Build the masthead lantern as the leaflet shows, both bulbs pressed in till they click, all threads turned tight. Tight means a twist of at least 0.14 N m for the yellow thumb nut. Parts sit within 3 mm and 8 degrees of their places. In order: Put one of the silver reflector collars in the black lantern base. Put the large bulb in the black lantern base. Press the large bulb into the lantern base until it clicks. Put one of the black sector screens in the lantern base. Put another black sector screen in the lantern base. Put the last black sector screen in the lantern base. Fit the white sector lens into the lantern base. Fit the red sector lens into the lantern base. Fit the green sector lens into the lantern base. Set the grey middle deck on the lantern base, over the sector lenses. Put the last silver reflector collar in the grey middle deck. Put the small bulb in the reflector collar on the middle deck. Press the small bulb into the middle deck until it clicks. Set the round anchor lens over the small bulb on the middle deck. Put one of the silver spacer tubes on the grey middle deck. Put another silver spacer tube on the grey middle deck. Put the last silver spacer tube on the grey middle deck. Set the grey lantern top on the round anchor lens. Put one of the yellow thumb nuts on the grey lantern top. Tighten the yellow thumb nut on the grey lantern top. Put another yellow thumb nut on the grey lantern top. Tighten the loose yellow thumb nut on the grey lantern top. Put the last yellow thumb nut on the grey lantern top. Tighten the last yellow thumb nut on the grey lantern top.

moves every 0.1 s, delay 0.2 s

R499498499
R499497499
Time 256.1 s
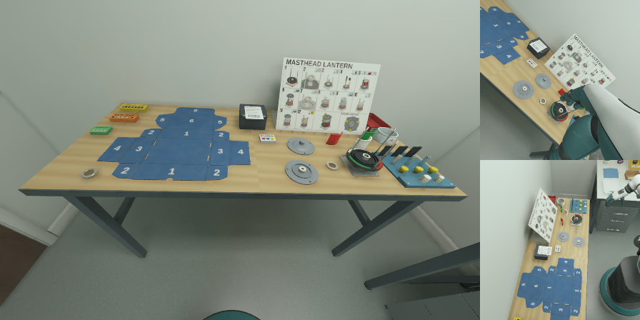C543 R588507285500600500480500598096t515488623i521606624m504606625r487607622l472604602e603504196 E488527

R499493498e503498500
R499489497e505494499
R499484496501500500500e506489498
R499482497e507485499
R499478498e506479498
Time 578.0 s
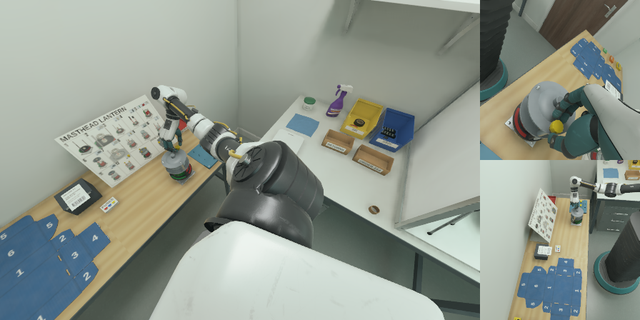C554 R421645372500600500455500411023t515528625i523566625m506566625r490540566l478539559e479596335 E431554

R502498498501503500500t500505500i500495500m500495500
R502499499501508500500
R502499499501524500500t500502500i500499500m501500500
R503499497500539500500t502513496i499496498m500496498r500500499l500500499
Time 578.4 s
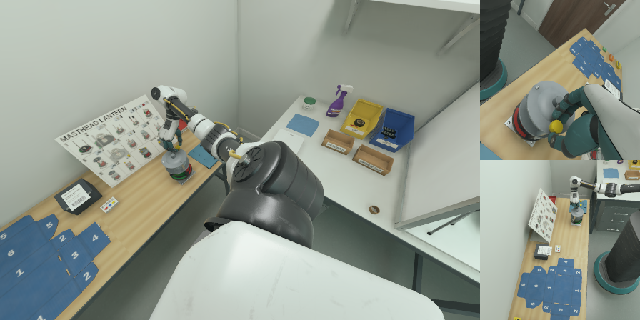C554 R422645373501600500453501412019t515529625i523564626m506563625r490540566l478539559e480597335 E431554

R503498496500548501500t504527489i498488495m500489494r500500497l501500497
R501497496500550501500t505536482i498482493m499482491
R500497496500550501500t507539479i497481492m499479489r500500497l501501497
R499497496500549501500t507539478i497481491m498479488r500500497
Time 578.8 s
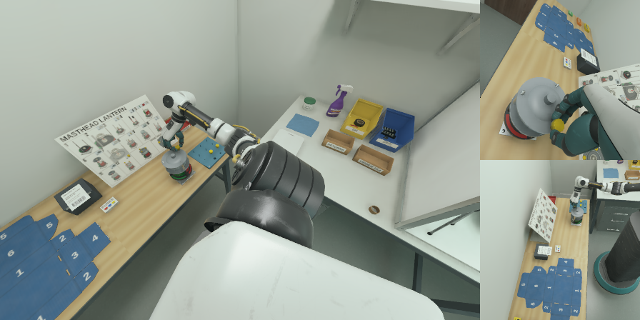C554 R422645372501600501415501447013t514534623i523561624m506563625r490540564l479539558e498602335 E431554

R499497496500548501500t507536480i497482492m497479489l501501498
R499497497500549501500t508533483i497486494m496482491r500501497l500500498
R498497497500550501500t509528487i497489496m497485493l500500498
R498497498501552500500t508525490i497490497r500501497l500500498
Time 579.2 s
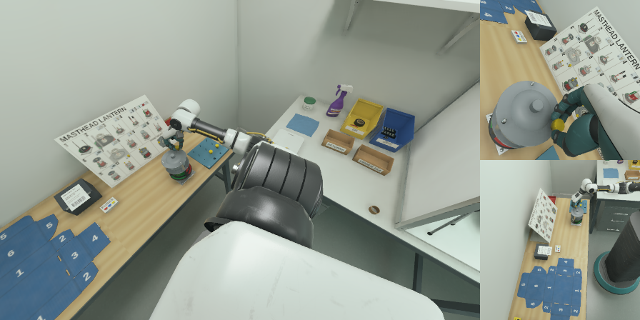C554 R422645372501600500401501511012t512535623i525560624m508564625r490540561l479540555e514607332 E431554

R498497499501554500500t507523490l500501498
R498497500501555500500t506522491i498489496m500487494r500501498
R499497500501555500500t504521491l500501499
R499497500501555499500t503522490i498488495r500501499l500501499
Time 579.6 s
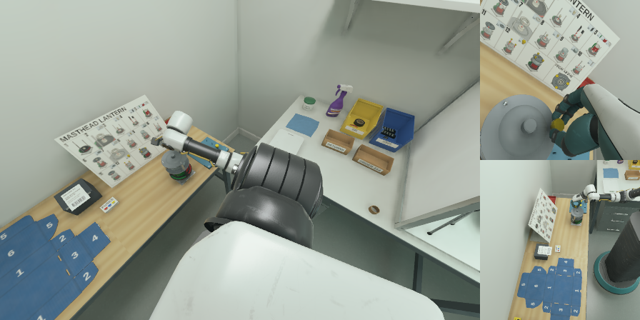C554 R421645372500600499432500573013t516535623i523562625m505562624r490541557l478541552e508618320 E431554

R499497500500555499500t502524490i498487495m501488494r500501499
R499497500500555499500t502528487i498485494m501486493
R500496500501555499500t503535482i498482492m500483491
R501496499501555499500
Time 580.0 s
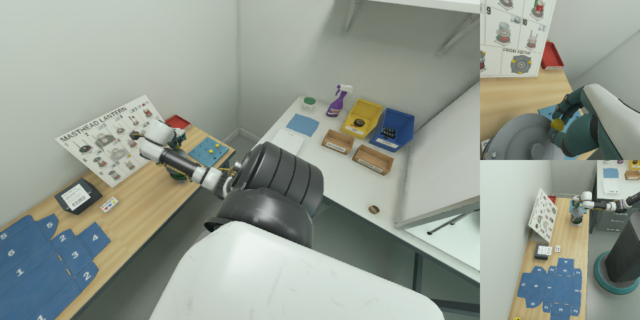C554 R421645373499600499500501600013t517534623i523562625m506562624r490542556l478542551e489623307 E431554

R502496499501549499500i497483493
R503496499500530499500t502530486i497486495m500486493
Rt501523491i498489497m500489495r499501499
Rt501525489i498488496m500488494
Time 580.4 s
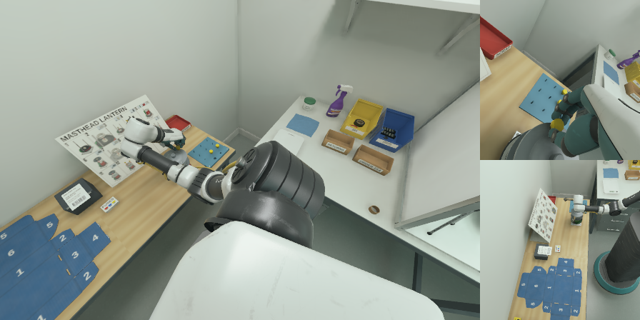C554 R422645373500600500563500577012t517534623i524561624m505561624r490543556l478542551e470616305 E431554

Rt501527488i497487495
R501498498500500500500t501526489i497488495
hold
Rt500526489
hold
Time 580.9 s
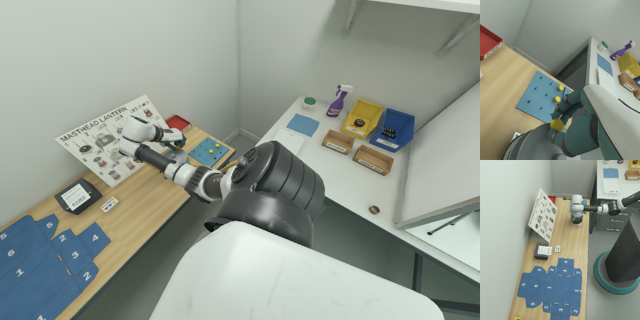C554 R422645373500600500567500574013t517534623i524561625m506561624r489543555l478542551e468614306 E431554

hold
R501498498500500500500
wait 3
R502497498500496499500t500516495i499493498m500492497
R503497498500489499500t500503499i500499499m500499499
R504497498500471500500t500498500i500502500m500502500
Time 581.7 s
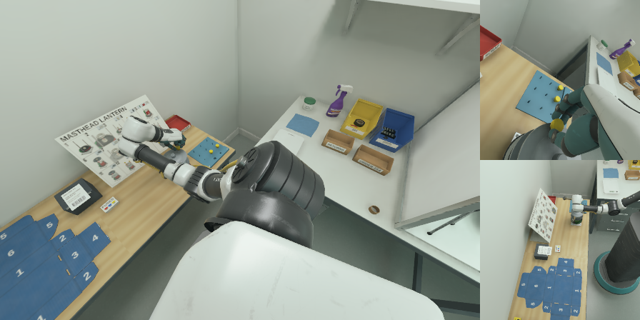C554 R421645373499600500567501574013t516534623i524561624m506562624r489543555l478542551e467614306 E431554

R505497498500452500500t499498500i500503500m500503500
R504497499501441500500
R502498500501438500500m499500500
R500498500500437500500m500499500
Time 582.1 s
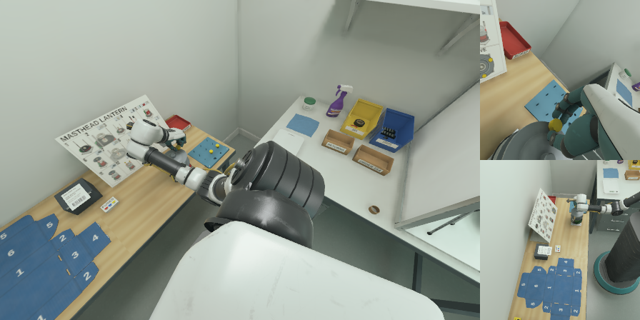C554 R423645373500600499529501596019t517530624i524564625m506564624r489543555l478542551e476620305 E431554

R499498500500436500500t500501499i500498500
R498498499500438501500
R498498498500440501500
R498498497500443501500
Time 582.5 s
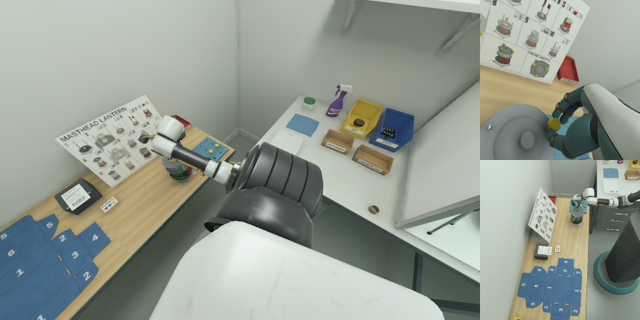C554 R422645374501600500448501586019t516530624i524564625m506564624r489543555l478542551e498622313 E431554

R498497497500445501500
R499497498500448501500i499498500
R499497498500449501500i499498499
R498498498500449501500i499497499
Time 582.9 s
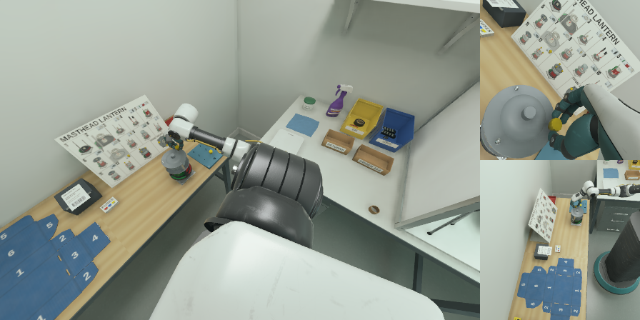C554 R422645373501600500404501527019t516530623i524564625m506563624r489543555l478542551e513611328 E431554

R498498498499450501500
R498498497499449501500
R500497497500448501500i500497499
R501497497500447501500i500497499
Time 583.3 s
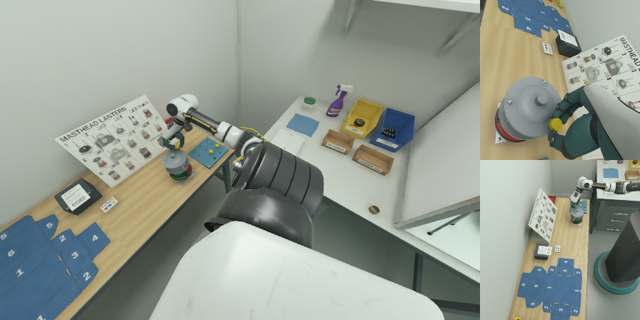C554 R421645373501600500408501460018t516530623i523564625m506563624r489543555l478542551e505604335 E431554

R501497496500454500500i500497499
R501497496500473500500
hold
Rt499502500
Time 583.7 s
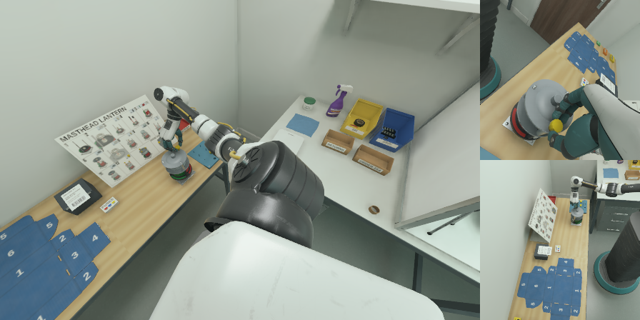C554 R421645372500600500451500413018t517529623i523562624m506563624r489543555l478542551e483598335 E431554

Ri500499500
Rt498498501i500504501m500498501r500497507l501498506
R500498498500502500500t500511498i499498500m500496499r501497510l501497508
R500498498500506500500t502524492i499491498m499490496r500499505l501499504
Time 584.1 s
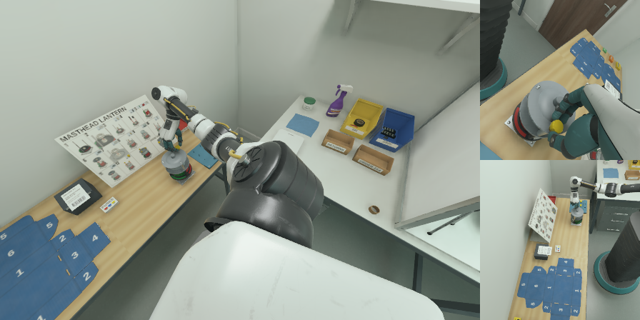C554 R422645373500600500455500411018t516529624i523562624m506563624r489543556l478542551e480597335 E431554

R501499498500520500500t502526491i499489497m499490495r500501498l500501498
R502499497501537500500t502528488i499488496m500488494r500500497l501501498
R503498496501548500500t504533484i497485494m500486493r500500497l501501498
R502498496500551500500t505536481i497483493m499483492r500501497l500501498
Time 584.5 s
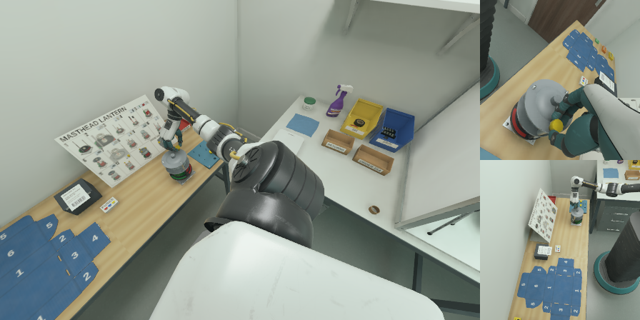C554 R422645373500600500439500420013t516532624i524561624m505561624r490541561l478540555e484599335 E431554

R501499495499551500500t508539479i497482492m499480490r500501497
R499498496500550501500t509540477i497481491m500479489r500501497l500500498
R499498496500549501500t509540478i496479491m499477489l500501498
R499498496500549501500t509536482i496483493m498481491r500501498
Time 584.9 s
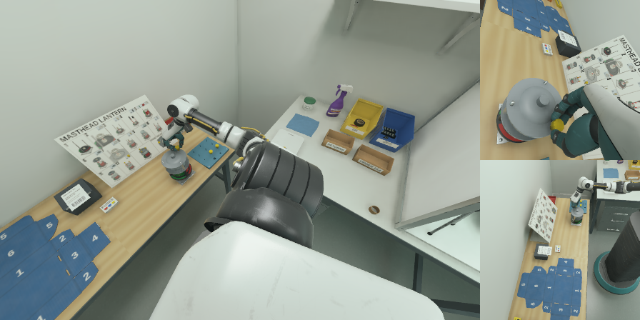C554 R422645372501600500403501477012t513534623i525560624m507562624r490542558l478541553e507604335 E431554

R498498497500551500500t508532486i496486495m500483493
R498498497500554500500t508525490i495491497m499486495
R498498498501556500500t507519493i497492497m500489496
R498499499501558500500t506512496i497494498m500492497l500500499
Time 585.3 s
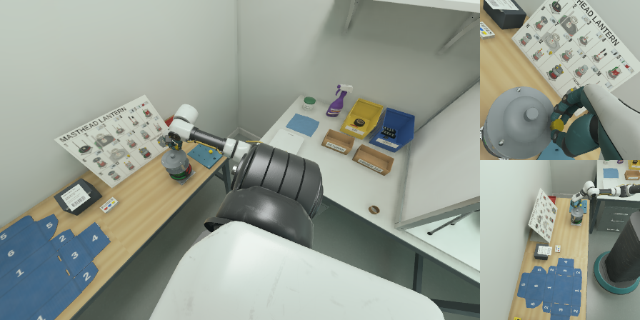C554 R421645372500600500410501544011t513534623i525559624m506562625r490543556l478542551e514611327 E431554

R498499499500560500500t504508498i498495499m500494498
R498499499500561499500t503508498i498496499
R498499499500562499500t503512497i498493498m500492497l501500500
R499499499500562499500t503516495i498492497m500491497
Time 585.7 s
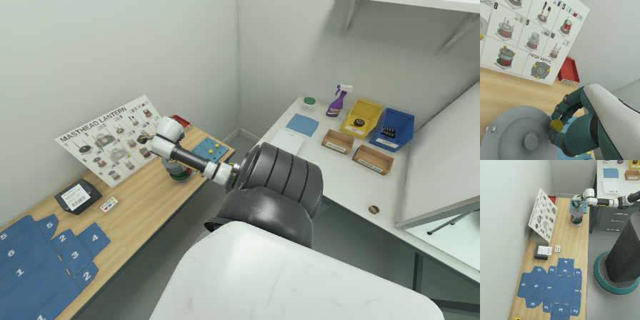C554 R421645373499600499468500595014t516532624i524561625m505562625r490543555l478542550e498623312 E431554

R501499499501561499500t503519494i498491497m500490496
R502499498501556499500t503518494
R502498498501536499500t502517494m501492496
Rt501516495i498492497m501493497
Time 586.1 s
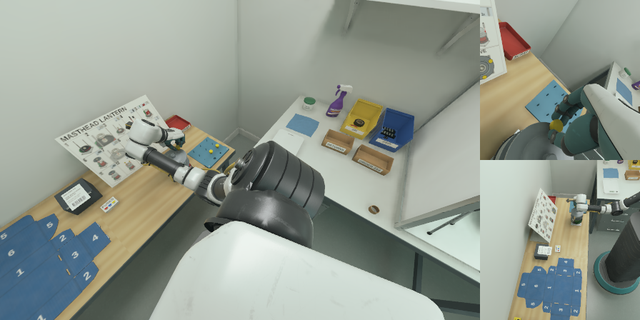C554 R421645373499600500549500587013t517533624i523560625m505560625r490543555l478542550e475619305 E431554

Rt501515495
Rt501514495m500493497
Rt500513496i499492498
R501498498500498500500t500506498i499496499m500497499
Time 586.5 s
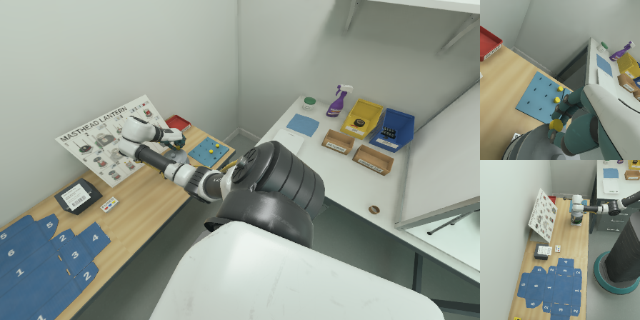C554 R422645373500600501567500575013t517533624i524561625m506561625r490543555l478542550e468615306 E431554

R501499498500495500500t499500500i500501500m500501500
R502499499499481500500t500498500i499503500m500503500
R503499499499460500500t500497500i499504500m500504500
R504499499500445500500
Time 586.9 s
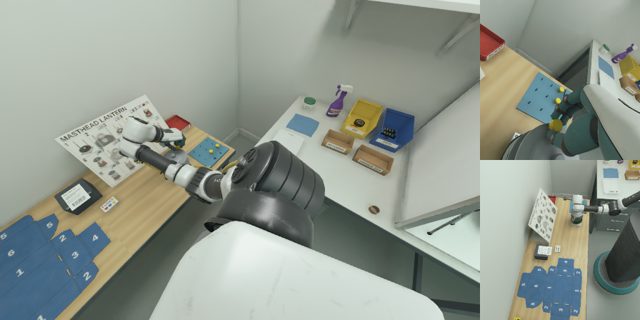C554 R422645373500600500563500578016t518531624i524562625m506561625r490543555l478542550e468615306 E431554

R503498499501439500500i500501500
R501497500501439500500t499499500r500500501l500499501
R499497501500439501500r500499504l500498504
R498497500500440501500
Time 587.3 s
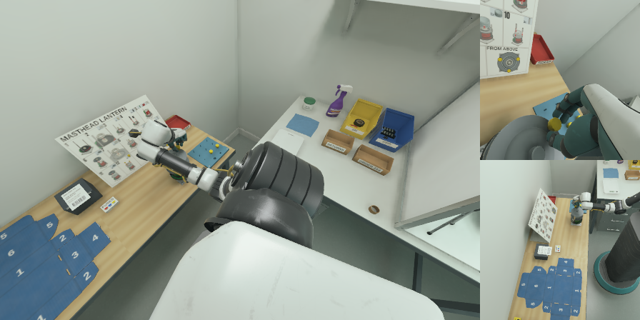C554 R423645373501600500495500600021t518529624i523565625m506565625r490543556l478542550e485623306 E431554

R498497499500440501500t499499500r500499504l501499503
R498498499500442501500m501501500r500499505l501499504
R498497499499446501500t499500500r500498503l501499502
R499497499499449501500t499500500r500500502l500500502
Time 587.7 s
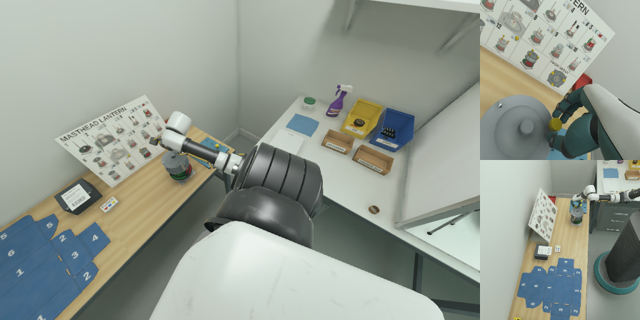C554 R422645373501600500423501564022t517528624i523565625m506565625r490541560l479540555e507619319 E431554

R498497499499450501500r500500501l500500501
R498497500500451501500r500500502l500500502
R498497500500451501500
R498497499499450500500
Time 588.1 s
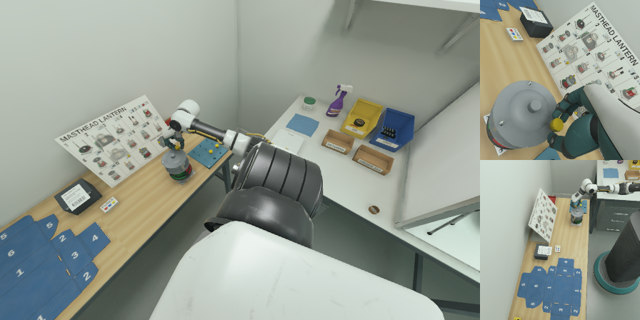C554 R421646373501600500400501499023t516528624i523565625m507566625r490541564l479539557e513607332 E431554

R498498498499449500500r500500501l500500501
R499498498500448500500
R501498497500449501500
R502497496500465500500
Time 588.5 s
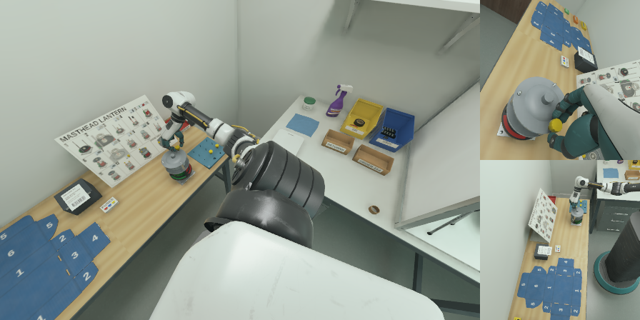C554 R421645373501600500423501436023t516528624i523565625m507566625r490540565l479539559e497603335 E431554

R502497496500485500500
hold
hold
hold
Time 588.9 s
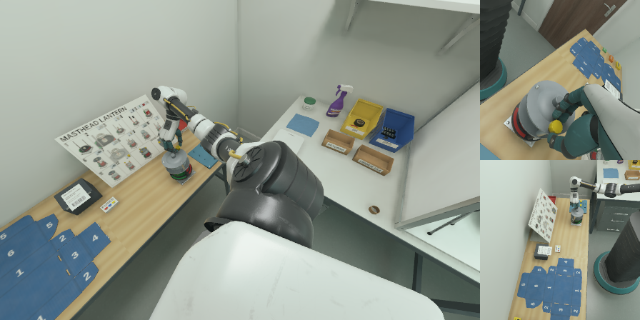C554 R422645372500600500455500411023t515527624i523565625m507566625r490540566l478539559e480597335 E431554

R500498499
Rt500505500i500496500m500495500
R500498498500502500500i500495500
R501498498500507500500t500501500i501500500m499500500
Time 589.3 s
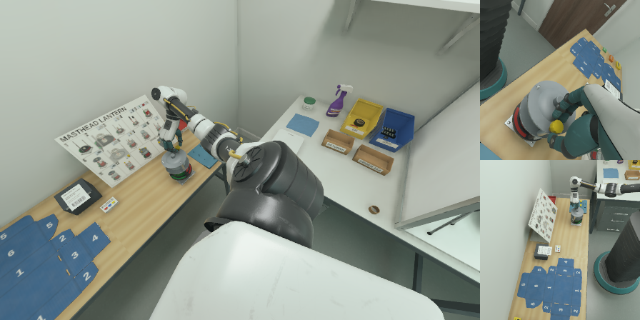C554 R421645372500600500454500411023t515528624i523565625m507566625r490540566l478539559e479597335 E431554

R502498498501521500500t501511496i500497498m499497498r500500499l500500499
R503499498501537500500t502525490i498490496m499491495r500500497l501500497
R503498497500547500500t505537482i497483493m499484492
R502497496499550500500t508546471i496476489m499478488r500500497l501501497
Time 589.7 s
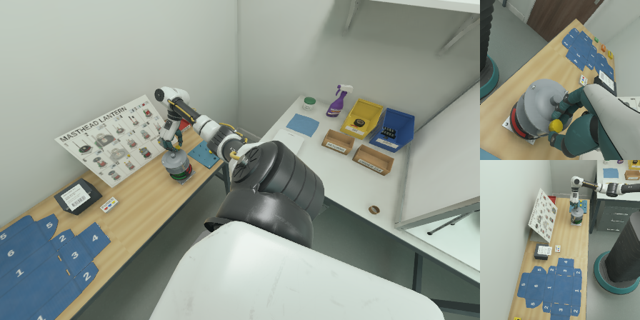C554 R422645373501600501438501421015t515531624i524562624m506562624r490540565l478539559e485599335 E431554

R500497495500550501500t509546471i496475488m500477487r500500497
R499497494500550501500t510546470i495474488m499476486l500500498
R499497494500549501500t511543474i493479491m498477488r500500497l500500498
R498497496500549501500t512538480i495483493m499481491l500500498
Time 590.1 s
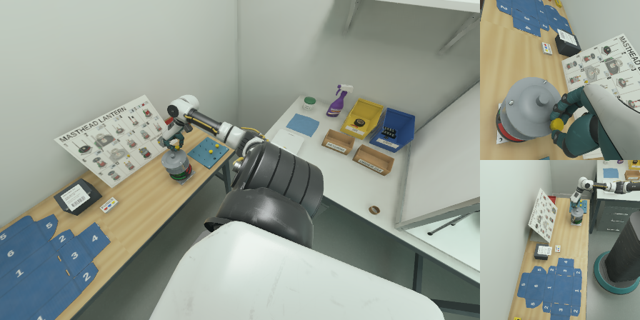C554 R422646372501600500403501477010t511535623i526558624m506561624r491540561l479540555e507604334 E431554

R498497496500551501500t512531486i495487495m499484493r499501497l500501498
R498497497501553500500t512525490i495492497m499488495l500501498
R497497498501556500500t511517495i498493498m500491497r500501498l500501498
R497497498501558500500t509509498i498496498m500495498r500501498l500501498
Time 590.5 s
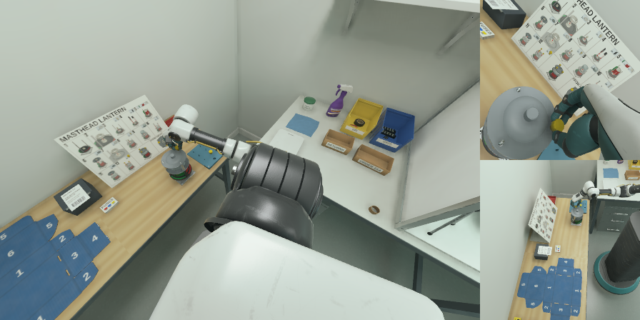C554 R421645372500600500410500544012t511534623i524560625m506562625r490541558l479541553e514612327 E431554

R497498499500560500500t507507499i498496499m500496499
R497498499500561500500t505506499i499496499m500497499r500502499
R497498499500561499500t503512497i499493498m500494498
R498498499501561499500t503519493i498490496m500492496r500501501l500500501
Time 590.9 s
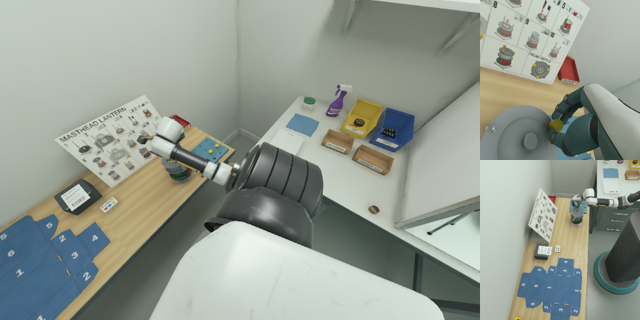C554 R421645373499600499469501595015t517532624i523562625m506561625r490542556l478542550e497623311 E431554

R499498499501562499500
R500498499501557499500t503517494r499500500
R501497499500536499500t503521492i499488496m500490496
R501497499500515499500t504527489i498485495m499488495
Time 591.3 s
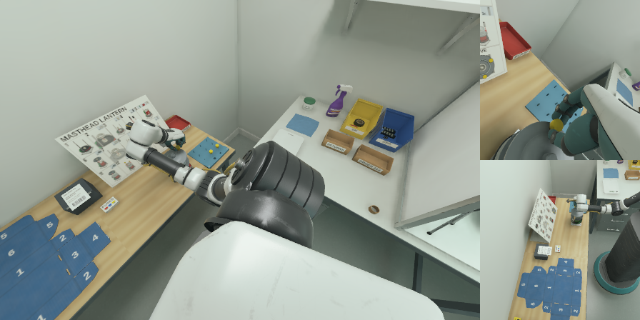C554 R421645373499600500549500587014t517533624i523561625m506561624r490543556l478542551e475619305 E431554

Rt504529487i498485494m499487494
Rt503528488
Rt502525490i498487495m500489495
R501497499500498500500t501512496i498494498m500495498
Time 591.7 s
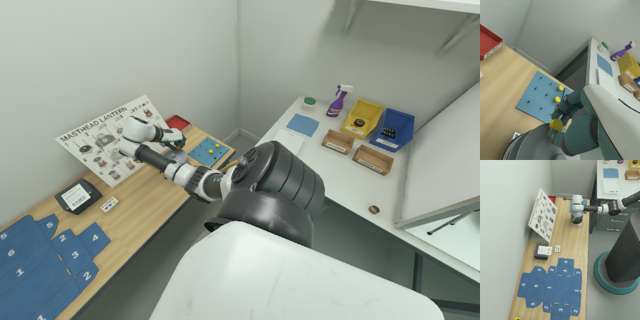C554 R422645373500600500566500575012t517533624i524561625m505560624r489543556l478542551e468614306 E431554

R501497499500495500500t500499500i499500500m500501500
R501498499500481500500t500498500i500502500m500502500
R503498499500460500500t500497500i500503500m500503500
R504498499500445500500
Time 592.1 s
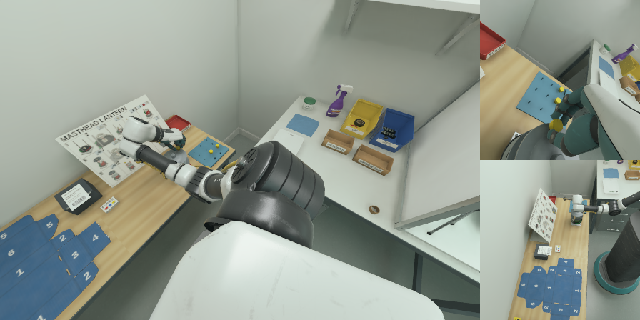C554 R422645373500600500562500578016t517531624i524562625m505561625r489543556l478542551e468615306 E431554

R503498499500440500500
R501498500501439500500
R499499500500439501500
R499499499500440501500
